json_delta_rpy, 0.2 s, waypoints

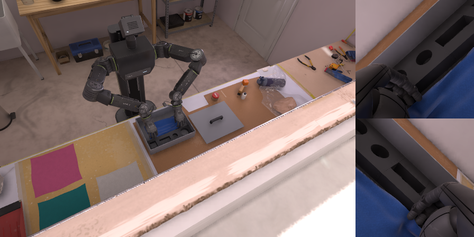R 560 -77 33, 0 5 -100, 100 7 0, 26, tips 13 21 105, 18 58 106, 3 60 104, -11 58 102, -23 60 91. L 561 94 33, 0 -5 -100, -100 6 0, 27, tips 13 -21 104, 18 -58 105, 4 -62 104, -10 -59 102, -23 -60 92. Base. Camera 1214 -343 1248, -47 31 -83, 47 88 7

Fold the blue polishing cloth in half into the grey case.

{"right": {"position": {"x": -0.1, "y": 0.1, "z": 10.5}, "rotation": {"roll": 0.0, "pitch": 0.1, "yaw": 0.0}, "grip": 0.38, "thumb": {"thumb_x": 0.0, "thumb_y": -2.0, "thumb_z": 0.0}, "index": {"index_x": 0.0, "index_y": 1.6, "index_z": -0.6}, "middle": {"middle_x": -0.1, "middle_y": 5.1, "middle_z": 1.6}, "ring": {"ring_x": 0.0, "ring_y": 2.0, "ring_z": 0.0}, "little": {"little_x": 0.0, "little_y": 2.0, "little_z": 0.0}}, "left": {"position": {"x": -0.6, "y": 0.1, "z": 10.9}, "rotation": {"roll": 0.0, "pitch": 0.1, "yaw": -0.1}, "grip": 0.38, "thumb": {"thumb_x": 0.0, "thumb_y": 1.5, "thumb_z": 0.0}, "index": {"index_x": 0.0, "index_y": -2.0, "index_z": 0.0}, "middle": {"middle_x": -1.0, "middle_y": -4.0, "middle_z": 0.5}, "ring": {"ring_x": -0.1, "ring_y": -0.7, "ring_z": 0.2}, "little": {"little_x": 0.0, "little_y": -2.0, "little_z": 0.0}}}
